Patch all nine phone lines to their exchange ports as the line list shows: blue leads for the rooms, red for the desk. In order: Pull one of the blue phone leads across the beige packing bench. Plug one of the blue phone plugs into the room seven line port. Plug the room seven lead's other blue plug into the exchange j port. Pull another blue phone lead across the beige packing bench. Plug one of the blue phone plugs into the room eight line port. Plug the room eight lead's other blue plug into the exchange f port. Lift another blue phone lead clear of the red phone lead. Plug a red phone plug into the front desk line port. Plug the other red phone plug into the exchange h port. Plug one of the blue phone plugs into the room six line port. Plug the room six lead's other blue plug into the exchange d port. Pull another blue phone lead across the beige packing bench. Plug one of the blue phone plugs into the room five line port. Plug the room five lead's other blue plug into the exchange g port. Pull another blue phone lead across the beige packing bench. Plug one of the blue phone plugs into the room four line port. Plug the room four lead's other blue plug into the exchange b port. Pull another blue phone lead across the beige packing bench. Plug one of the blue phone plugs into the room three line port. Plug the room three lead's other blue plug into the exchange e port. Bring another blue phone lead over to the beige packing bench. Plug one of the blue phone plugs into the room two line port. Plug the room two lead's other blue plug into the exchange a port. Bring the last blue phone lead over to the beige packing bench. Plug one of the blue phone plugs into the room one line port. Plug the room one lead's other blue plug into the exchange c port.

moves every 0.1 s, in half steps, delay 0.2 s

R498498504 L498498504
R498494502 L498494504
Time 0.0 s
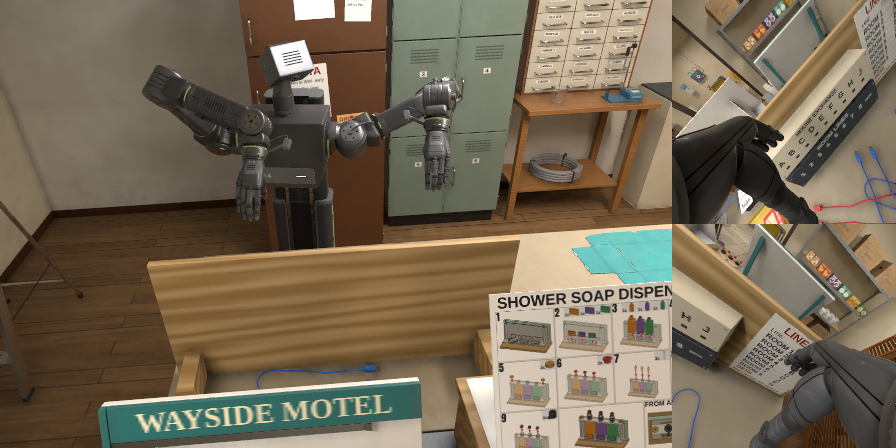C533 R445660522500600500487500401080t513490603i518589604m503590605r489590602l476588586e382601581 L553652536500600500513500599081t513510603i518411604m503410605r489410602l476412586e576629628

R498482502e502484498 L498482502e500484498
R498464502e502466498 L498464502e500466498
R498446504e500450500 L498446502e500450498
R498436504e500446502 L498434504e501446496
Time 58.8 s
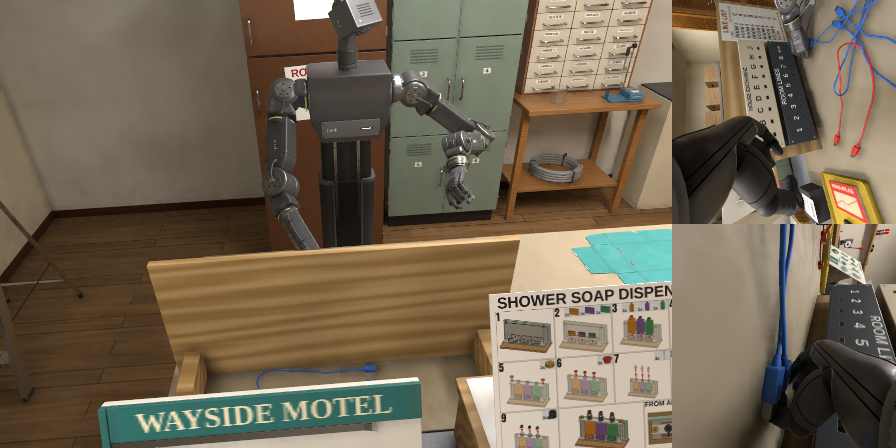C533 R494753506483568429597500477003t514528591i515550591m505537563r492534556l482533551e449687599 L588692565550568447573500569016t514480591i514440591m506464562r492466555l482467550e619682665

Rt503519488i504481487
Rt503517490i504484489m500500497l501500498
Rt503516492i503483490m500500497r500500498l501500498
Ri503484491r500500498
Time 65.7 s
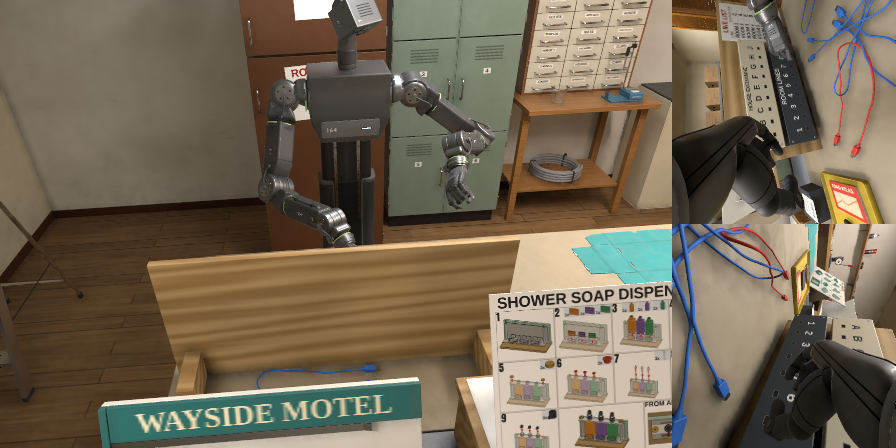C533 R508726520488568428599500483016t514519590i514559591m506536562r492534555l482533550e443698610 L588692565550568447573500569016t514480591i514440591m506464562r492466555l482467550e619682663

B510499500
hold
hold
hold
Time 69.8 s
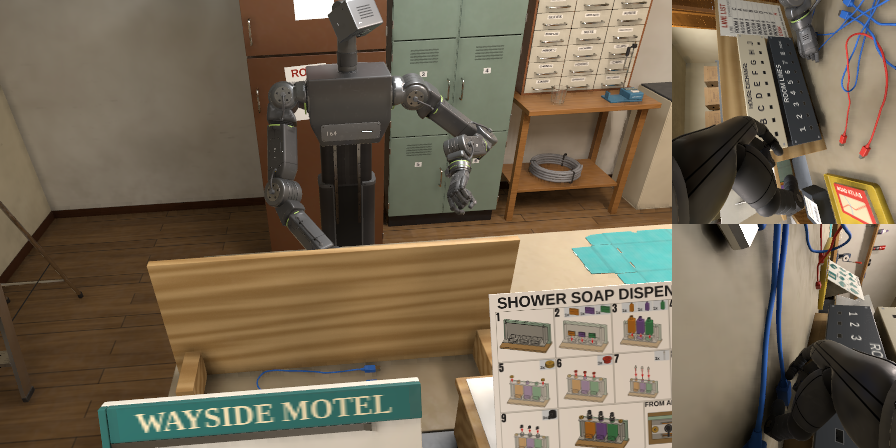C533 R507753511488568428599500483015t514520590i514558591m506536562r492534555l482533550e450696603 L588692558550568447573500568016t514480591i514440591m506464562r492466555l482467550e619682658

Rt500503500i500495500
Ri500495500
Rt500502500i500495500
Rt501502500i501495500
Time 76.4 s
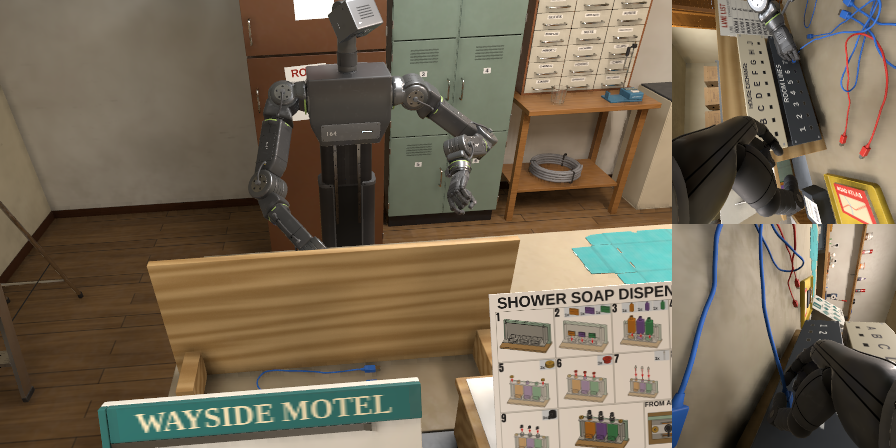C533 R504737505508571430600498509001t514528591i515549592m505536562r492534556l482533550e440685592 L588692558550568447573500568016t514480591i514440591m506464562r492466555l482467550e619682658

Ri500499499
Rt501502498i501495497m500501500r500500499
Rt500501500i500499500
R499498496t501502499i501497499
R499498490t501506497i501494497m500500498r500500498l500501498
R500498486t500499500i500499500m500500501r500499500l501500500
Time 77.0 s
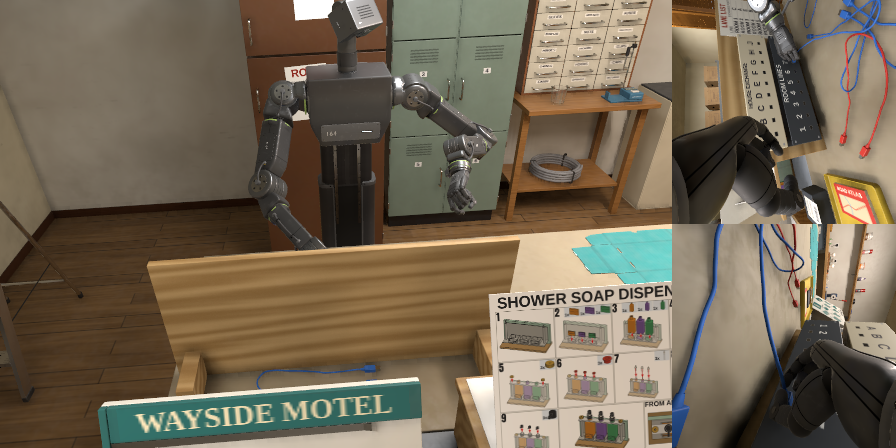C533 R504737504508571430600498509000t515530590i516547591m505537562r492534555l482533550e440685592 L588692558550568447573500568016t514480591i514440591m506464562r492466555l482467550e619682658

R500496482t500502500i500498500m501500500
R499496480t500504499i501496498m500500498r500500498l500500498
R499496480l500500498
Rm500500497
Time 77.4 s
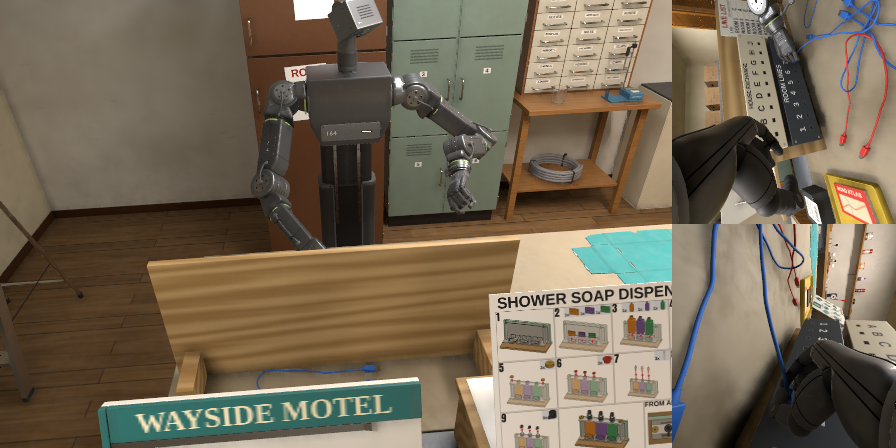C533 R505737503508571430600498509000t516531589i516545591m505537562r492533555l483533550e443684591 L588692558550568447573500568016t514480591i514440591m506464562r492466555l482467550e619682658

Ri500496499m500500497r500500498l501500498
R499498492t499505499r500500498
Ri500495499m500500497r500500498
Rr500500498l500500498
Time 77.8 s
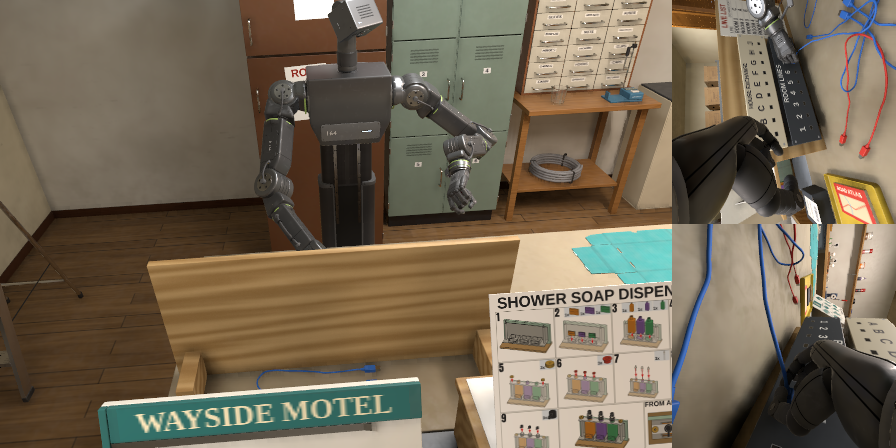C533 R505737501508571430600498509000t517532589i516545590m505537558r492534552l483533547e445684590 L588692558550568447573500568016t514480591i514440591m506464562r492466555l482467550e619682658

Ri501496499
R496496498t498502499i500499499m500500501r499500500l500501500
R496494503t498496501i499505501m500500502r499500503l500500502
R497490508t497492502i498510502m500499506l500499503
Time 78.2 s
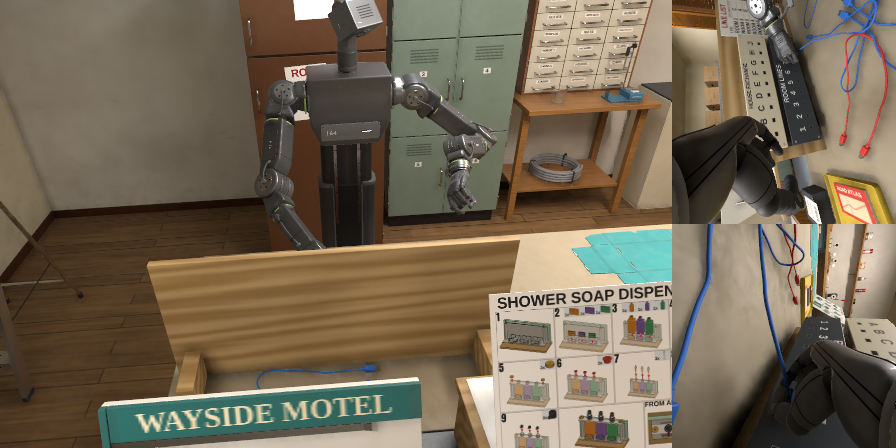C533 R505737501508571430600498509000t517532589i516545590m505537555r492534550l483533545e445684590 L588692558550568447573500568016t514480591i514440591m506464562r492466555l482467550e619682658

R496482516t498492502i499510502m500499504l500499504e469496502
R492470531500508500500t498493501i499509501m500499503r500500502l500500503e447496507
R490464547500518500500i499503500m500501502e435504520
R487470553500534502500t500499500m500501502r500500502e453530540
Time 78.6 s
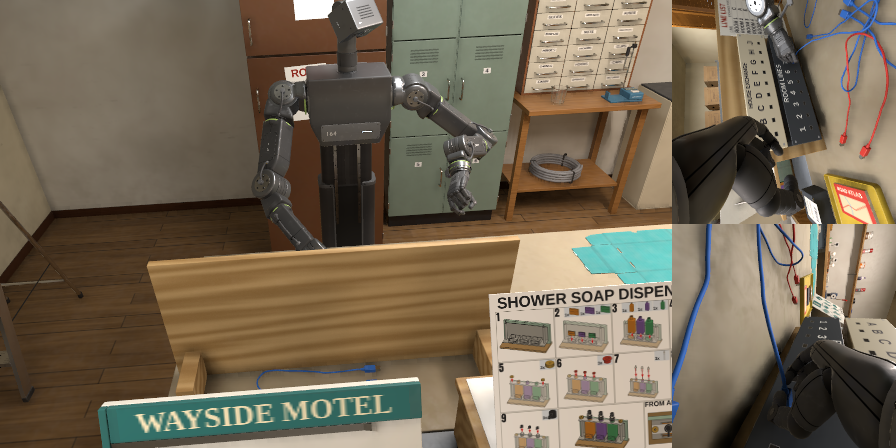C533 R504735502508571430600498509007t515525591i515554592m505536560r491534553l482532548e440684591 L588692558550568447573500568016t514480591i514440591m506464562r492466555l482467550e619682658

R486482547498550502500t500497500i500502500
R482492534496560501500t500497500i500503500
R479498526496566501500r500500501
R475504521496566501500
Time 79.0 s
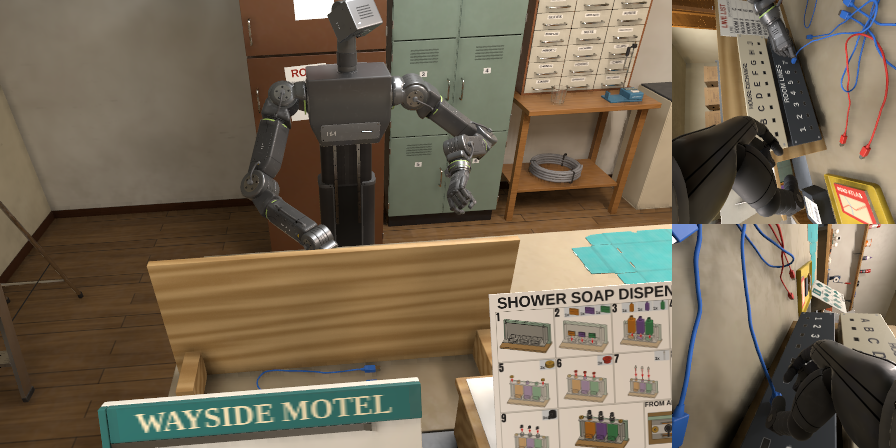C533 R502731510492571430599499488012t514522590i514557592m505537562r491534555l482533550e435691600 L588692558550568447573500568016t514480591i514440591m506464562r492466555l482467550e619682658

R475510523496566501500t500499500
R475516523498566504500e567538545
R477524523498566504500e564524532
R479540522498560504500
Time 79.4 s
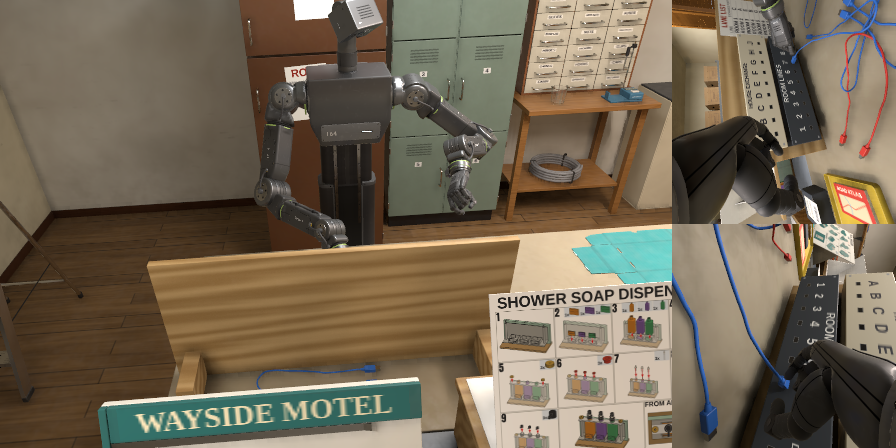C533 R497732514466570437588499452015t514520590i514559592m505537562r491534555l482533550e445701610 L588692558550568447573500569016t514480591i514440591m506464562r492466555l482467550e619682658

R483556520498552504500
R488554515498534504500
R495544509
R497526506
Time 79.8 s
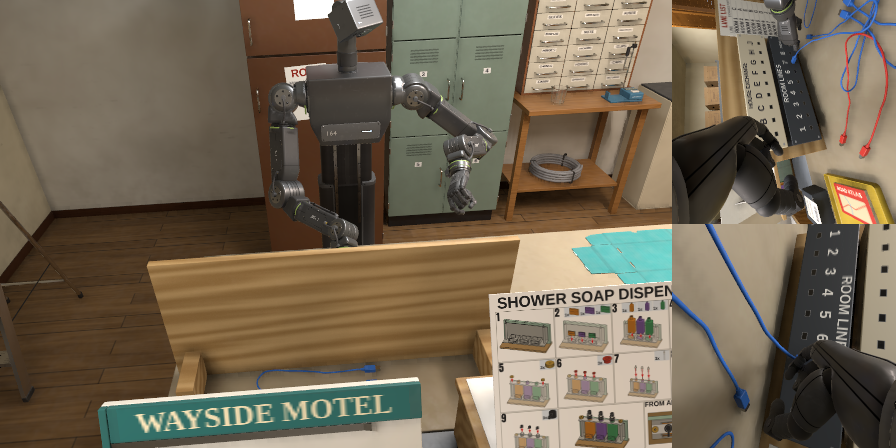C533 R493739518446568451566499425016t514519590i514559592m505537562r491534555l482533550e455704614 L588692558550568447573500569016t514480591i514440591m506464562r492466555l482467550e619682658

hold
R498504502502500500500
hold
hold
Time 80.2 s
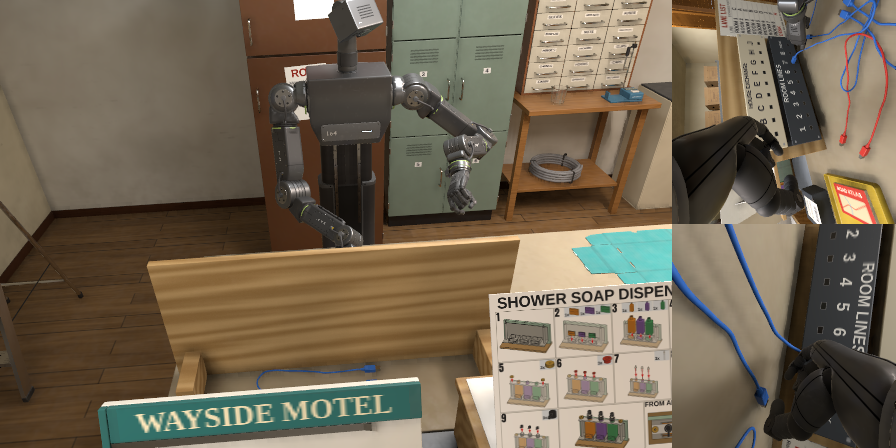C533 R493743518443567453563499422016t514519590i514559592m505537562r491534555l482533550e456704615 L588692558550568447573500568016t514480591i514440591m506464562r492466555l482467550e619682658

hold
Ri499500500
hold
R496498499
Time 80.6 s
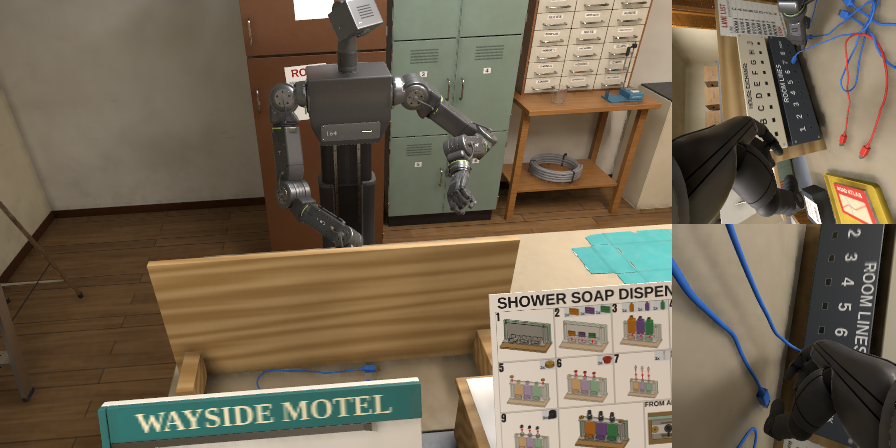C533 R493744518443568454563500422016t514519590i514559592m505537562r491534555l482533550e456704614 L588692558550568447573500568016t514480591i514440591m506464562r492466555l482467550e619682658

R488500486500494500500
R477500471500488500500
R471500462500482498500
R471500462500482498500
R479498473
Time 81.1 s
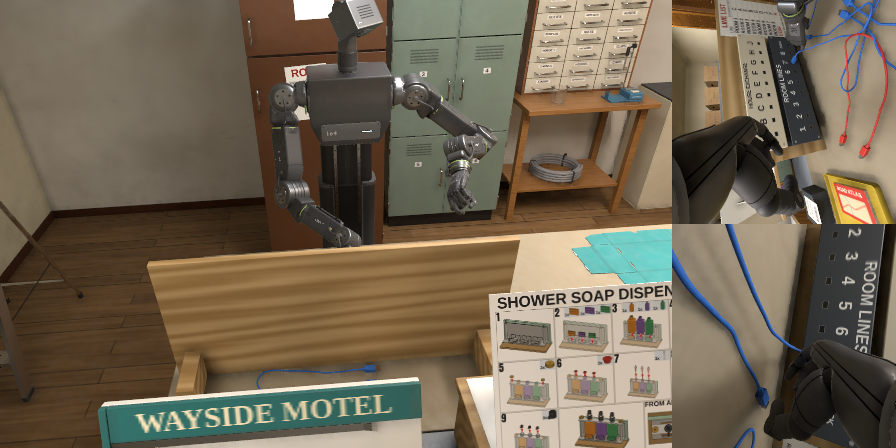C533 R491744515445568451566500425016t514519590i514559592m505537562r491534555l482533550e454702612 L588692558550568447573500568016t514480591i514440591m506464562r492466555l482467550e619682658

hold
hold
hold
hold
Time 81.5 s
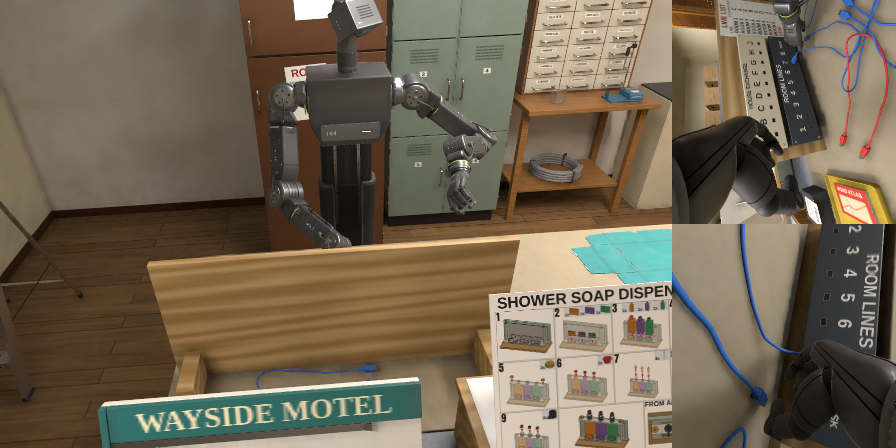C533 R488744511449568448571500430016t514519590i514559592m505537562r491534555l482533550e451701610 L588692558550568447573500568016t514480591i514440591m506464562r492466555l482467550e619682658

R494500499500492500500
R490500497500484500500
R483500492500470498500
R479500489500462498500
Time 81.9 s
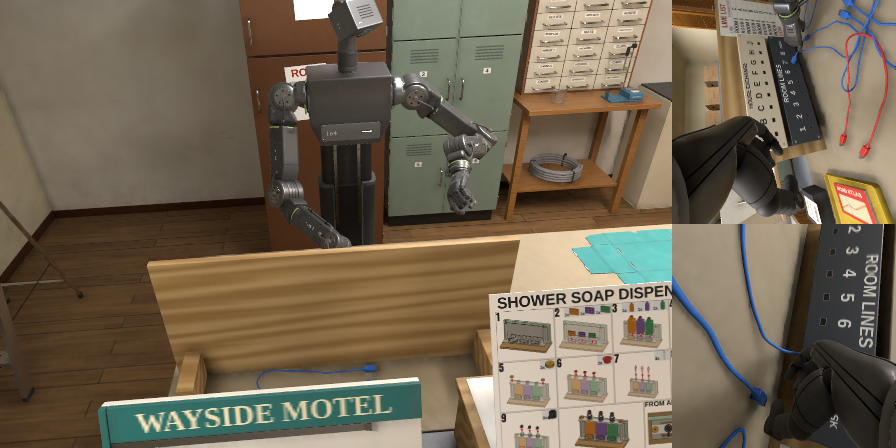C533 R488744510450568447573500432016t514519590i514559592m505537562r491534555l482533550e449701609 L588692558550568447573500568016t514480591i514440591m506464562r492466555l482467550e619682658

R479500489500462498500
R483500492500470500500
R488498497500482500500
hold
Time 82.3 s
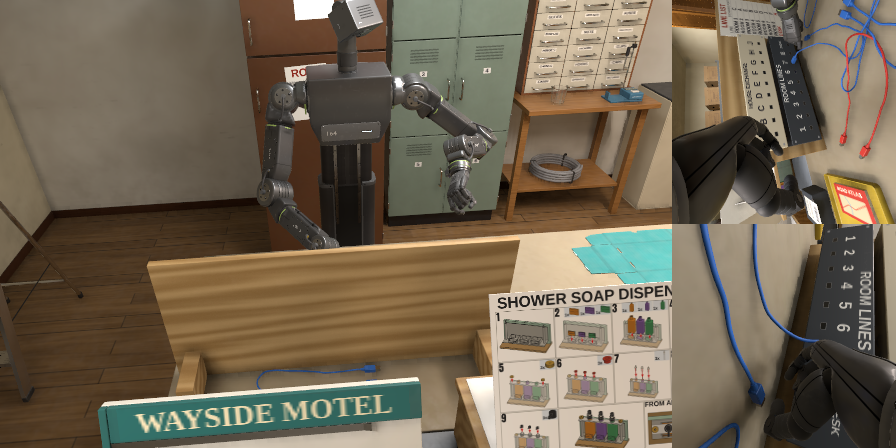C533 R485744508462568437585500448016t514519590i514559592m505537562r491534555l482533550e440698607 L588692558550568447573500568016t514480591i514440591m506464562r492466555l482467550e619682658

R498498502
hold
hold
R496510499
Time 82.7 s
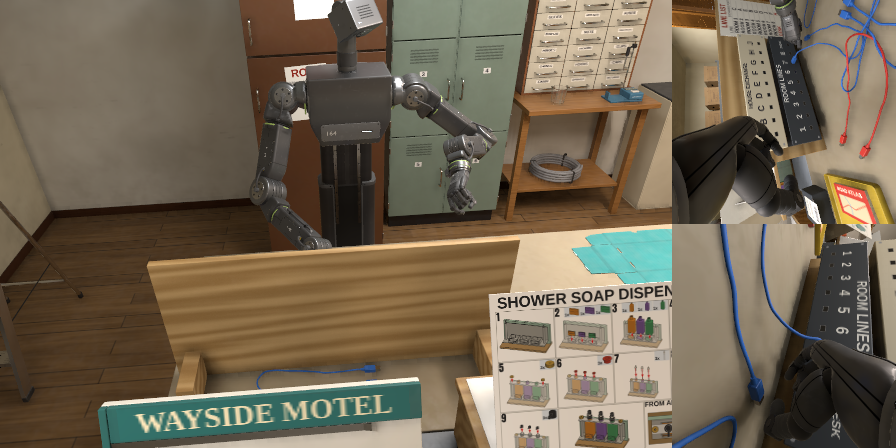C533 R485744508465568435588500453016t514519590i514559592m505537562r491534555l482533550e438697606 L588692558550568447573500568016t514480591i514440591m506464562r492466555l482467550e619682658

R495522495502500498500
R495538493
R495546493
R496542498
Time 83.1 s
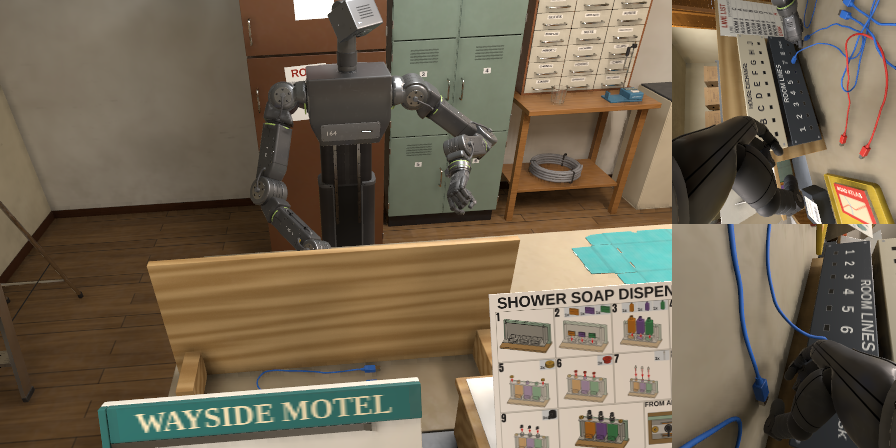C533 R484747507466569436588500453016t514519590i514559592m505537562r491534555l482533550e439697605 L588692558550568447573500568016t514480591i514440591m506464562r492466555l482467550e619682658

R496528499
R498514502
hold
hold
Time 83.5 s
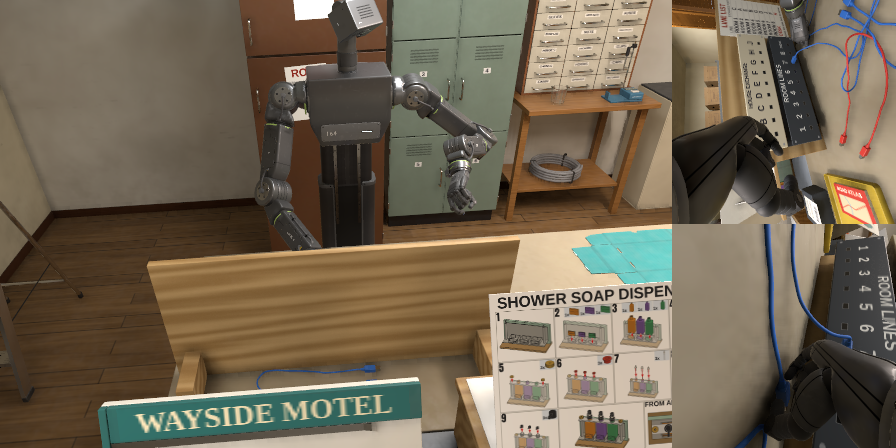C533 R484753506466569436588500453016t514519590i514559592m505537562r491534555l482533550e442697604 L588692558550568447573500568016t514480591i514440591m506464562r492466555l482467550e619682658

hold
Rt501503500i501497500
Rt501505500i501495500
hold
Ri501495500
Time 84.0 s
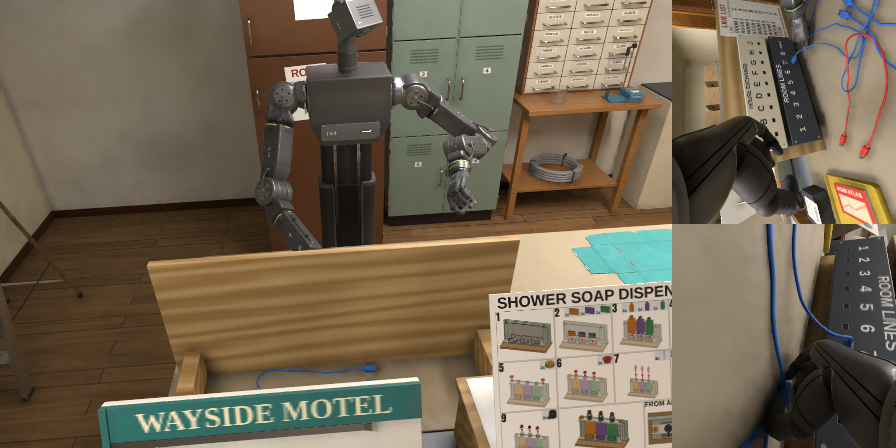C533 R484753506466569436588500453013t514521590i514558592m505537562r491534555l482533550e442697604 L588692558550568447573500568016t514480591i514440591m506464562r492466555l482467550e619682658

Ri501495500
Rt500501500i500495500
Rt500502500i500495500
Rt500503500i500495500
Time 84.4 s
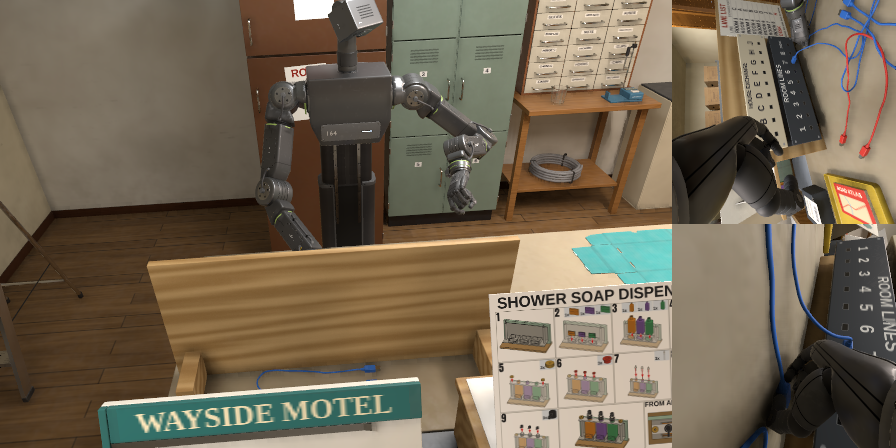C533 R484753506466569436588500453008t514524590i515553592m505537562r491534555l482533550e442697604 L588692558550568447573500568016t514480591i514440591m506464562r492466555l482467550e619682658

Ri501495500
Rt500501500
Rt501506497i502492496m500500499r500500499
Rt502515492i503485490m500500497r500500497l500500498
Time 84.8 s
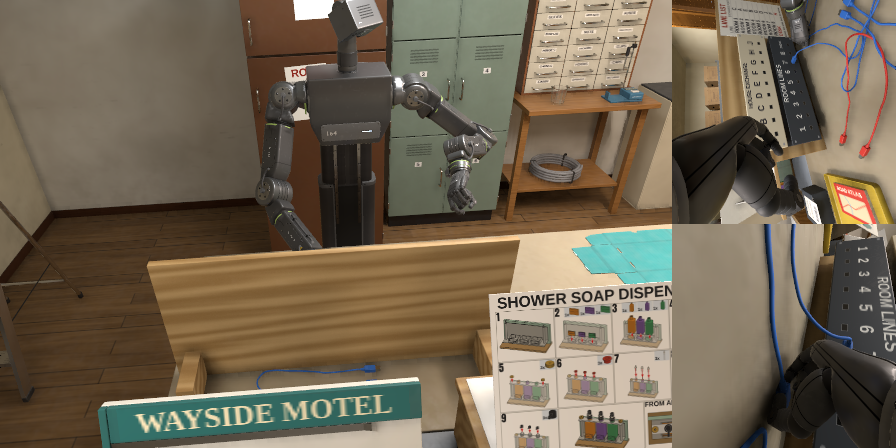C533 R484753506466569436588500453005t514526591i515551592m505537562r491534555l482533550e442697604 L588692558550568447573500568016t514480591i514440591m506464562r492466555l482467550e619682658

Rt503520487i504480485l501500498
Rt503520488i504481486m500500497
Rt503521488i504479486m500500497r500500498l501501498
Rr500500498
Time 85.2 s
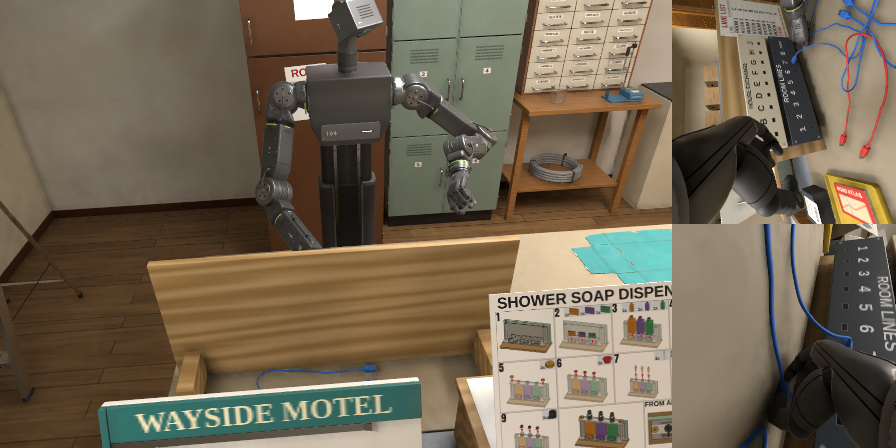C533 R484753506466569436588500453004t515527590i516550592m505537559r492534553l482533548e442697604 L588692558550568447573500568016t514480591i514440591m506464562r492466555l482467550e619682658

Ri505480486m500500497r500500498l500500498
Rt503519488i504481487r500500498l500500498
R496500501t503517490i504483489m500500497r500500498
R496490499t503516490r500500498l500500498
R496474501500498500500t502515491i503484490m500500498r500501498l500501498
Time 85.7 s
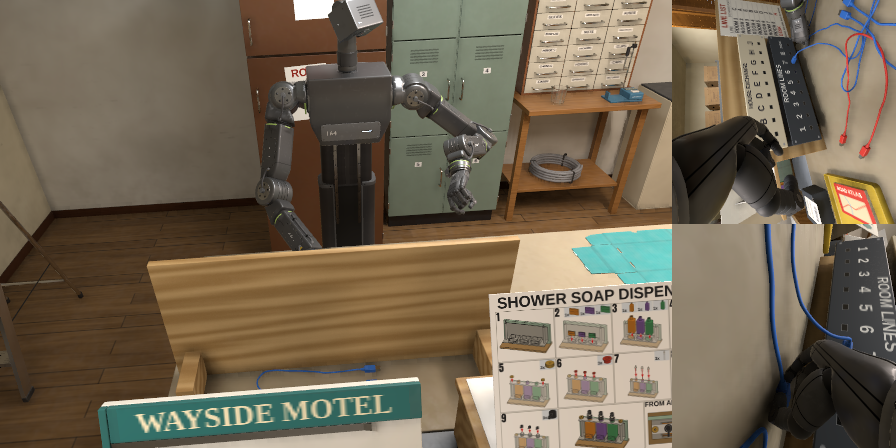C533 R484753506466569436588500453004t514527591i515550592m505537556r492533550l482533545e442697604 L588692558550568447573500568016t514480591i514440591m506464562r492466555l482467550e619682658

R496440503498494500500t501513492i503486491m500501498
R495408507498488500500t500508496i502490495
R490378515498476500500t500507497i501492496r500501499l500501499
R487358525500460500500t501509495i502490494
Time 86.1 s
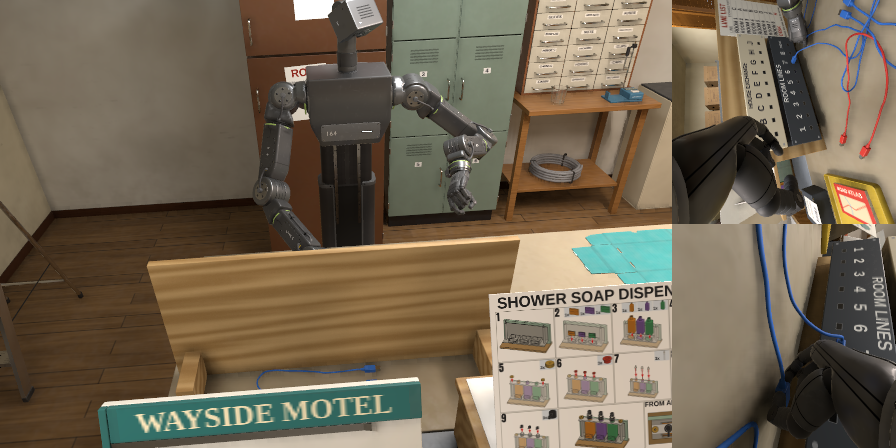C533 R484747506467569435589500454004t515527590i516550592m505537553r492534548l482534543e436695604 L588692558550568447573500568016t514480591i514440591m506464562r492466555l482467550e619682658

R482346532500450500500t501515492i502486491r500501499
R480344534502444500500t502517490i503483488r500501500
R481352524502442500500t502519489i502481487
R483370506502446500500t503521487i503480485
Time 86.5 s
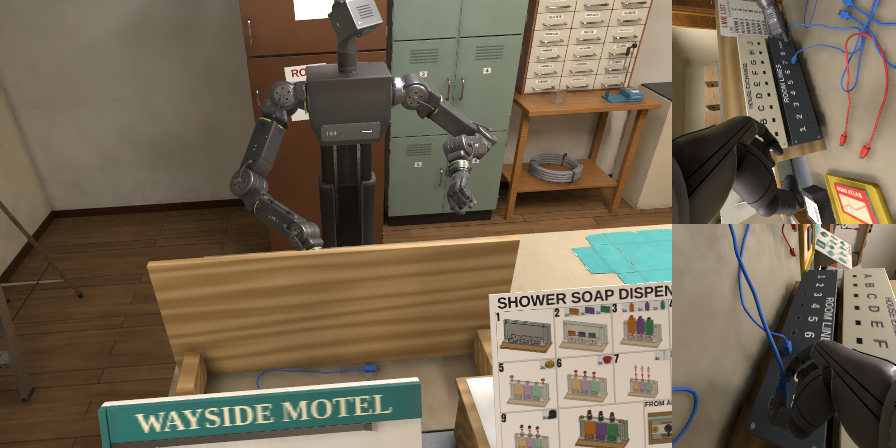C533 R482723509482568428597500475004t514527590i517550592m505538552r492535547l482535542e416681600 L588692558550568447573500568016t514480591i514440591m506464562r492466555l482467550e619682658

R489420476502460498500
R496470453
R500502452500490498500
R503510464t503517490i504483489r499501499
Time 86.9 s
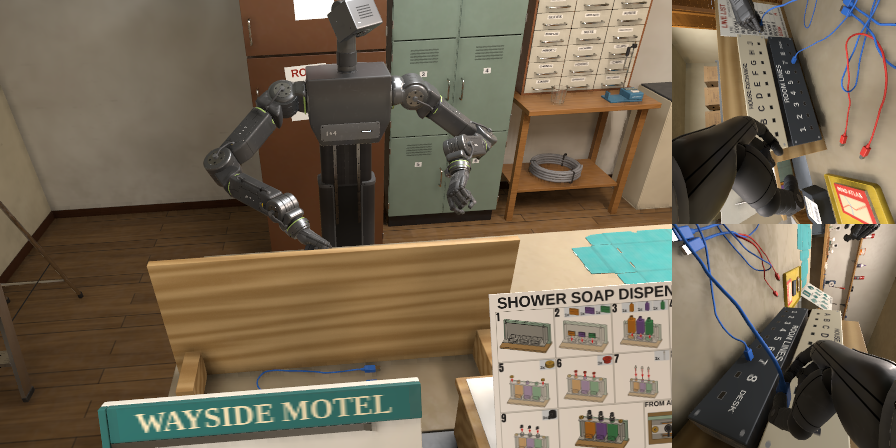C533 R480704509502568427600500504004t514527590i515550592m505538552r492536547l482535542e409665594 L588692558550568447573500568016t514480591i514440591m506464562r492466555l482467550e619682658

R500508482
Rt502513493i503487492
Rt501510495i502490494
hold
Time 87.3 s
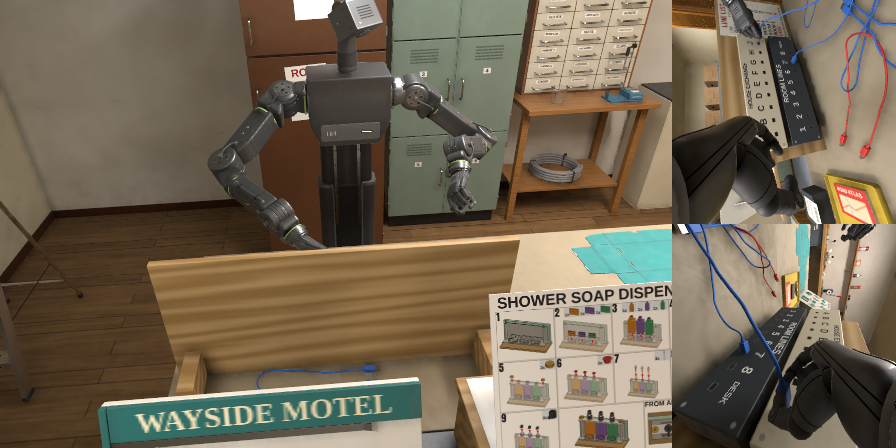C533 R481706503505568427600500506004t515527591i515550592m505538552r491537547l482535542e413666591 L588692558550568447573500568016t514480591i514440591m506464562r492466555l482467550e619682658

hold
R500498502
R500496500504500499500
R500494498506498497500
R502492496508498497500
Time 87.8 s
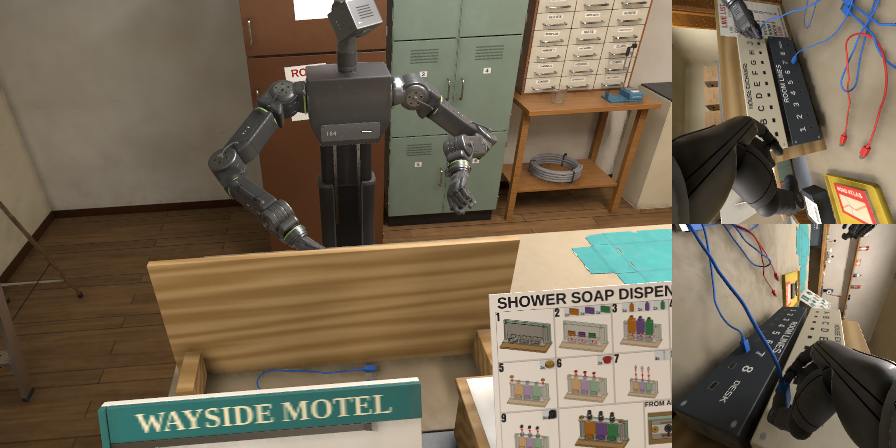C533 R481706503505568427600500506004t515527591i515550592m505538552r491537547l481535542e413666591 L588692558550568447573500568016t514480591i514440591m506464562r492466555l482467550e619682658

R502492496508498497500
R501494496506498497500
R501496496
R501498494
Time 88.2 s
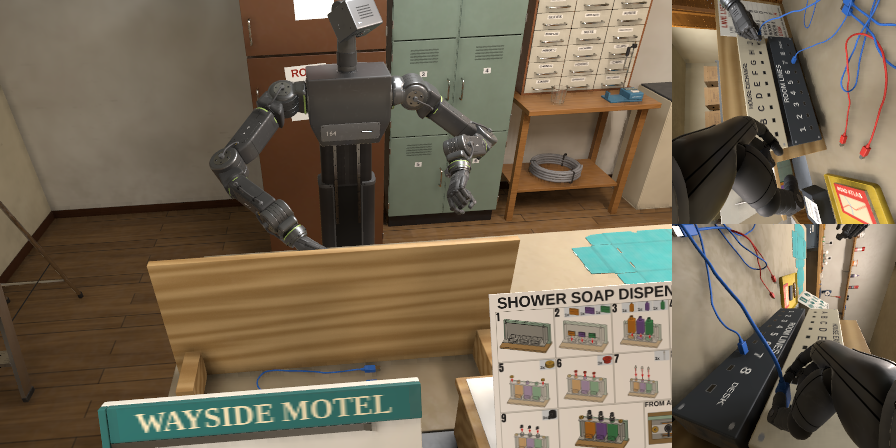C533 R481705502507571430600498507004t515527590i515550592m505538552r491537547l481535542e414665590 L588692558550568447573500568016t514480591i514440591m506464562r492466555l482467550e619682658

R501498494
R501498494
R499500492t501512494i503488493
R499500490t500515492i503486491
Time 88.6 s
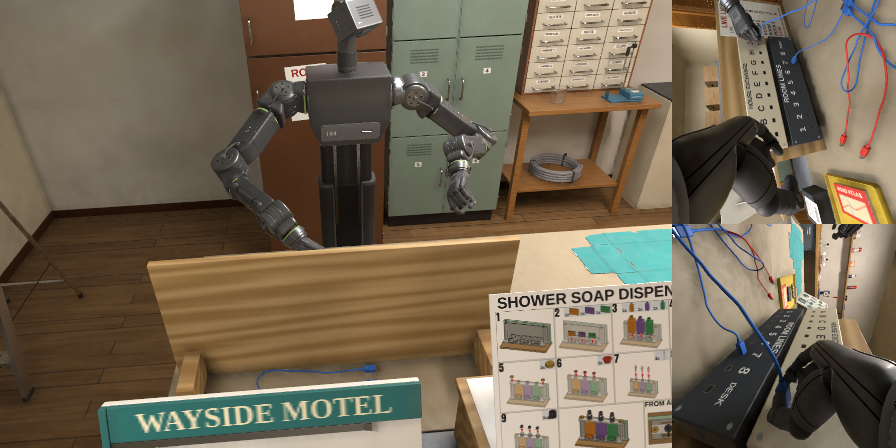C533 R482705501508572431600497508004t516527590i515550592m505538552r491537547l481535542e416666589 L588692558550568447573500568016t514480591i514440591m506464562r492466555l482467550e619682658

R497500490t500517491i503484490
R498500500t500520489i504482488
R498500502t500521488i504481487
hold
